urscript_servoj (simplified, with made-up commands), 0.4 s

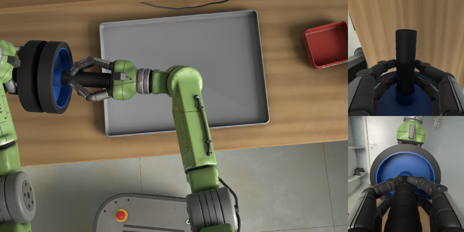R joints -17 -3 43 42 114 -88 10, 487 177 193, -2 100 -7, 99 3 16, 6, tips 19 -12 145, 18 10 145, -18 12 145, -18 -16 146. L joints 17 -17 88 38 126 140 -71, 484 324 189, 0 0 -100, 100 1 0, 28, tips 18 21 146, 18 -23 146, -18 -23 146, -18 21 145. Torso joints 774. Camera 237 -100 1284, 16 3 -99, 9 -100 -2
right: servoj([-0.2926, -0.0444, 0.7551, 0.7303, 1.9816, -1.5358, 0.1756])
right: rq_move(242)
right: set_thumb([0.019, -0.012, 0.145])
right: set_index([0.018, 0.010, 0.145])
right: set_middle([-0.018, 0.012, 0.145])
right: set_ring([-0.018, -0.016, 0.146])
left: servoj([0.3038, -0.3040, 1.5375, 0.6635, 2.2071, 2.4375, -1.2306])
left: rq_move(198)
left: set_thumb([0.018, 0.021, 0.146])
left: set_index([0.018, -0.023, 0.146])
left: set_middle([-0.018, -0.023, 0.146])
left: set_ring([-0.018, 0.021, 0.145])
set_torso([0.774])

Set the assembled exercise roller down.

right: servoj([-0.3454, -0.0079, 0.7298, 0.7115, 1.9636, -1.4691, 0.1429])
right: rq_move(255)
right: set_thumb([0.018, 0.001, 0.140])
right: set_index([0.018, -0.012, 0.134])
right: set_middle([-0.018, -0.010, 0.134])
right: set_ring([-0.018, 0.008, 0.135])
left: servoj([0.3043, -0.3037, 1.5446, 0.6579, 2.2203, 2.4573, -1.2394])
left: rq_move(228)
left: set_thumb([0.018, -0.016, 0.124])
left: set_index([0.018, 0.027, 0.114])
left: set_middle([-0.018, 0.028, 0.112])
left: set_ring([-0.018, -0.026, 0.114])
